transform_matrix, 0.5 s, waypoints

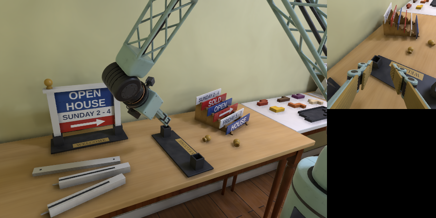R 454 -506 171, -59 -48 -65, -46 86 -21, 54. Base. Camera 809 239 566, -41 -82 -40, -90 43 4
matrix: -0.658 -0.464 -0.593 0.454 -0.175 0.860 -0.479 -0.506 0.732 -0.211 -0.647 0.171; gripper: 0.054
base: 0.000 0.000 0.000

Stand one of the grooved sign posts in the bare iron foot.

matrix: -0.683 -0.291 -0.670 0.638 -0.155 0.954 -0.256 -0.427 0.714 -0.071 -0.697 0.145
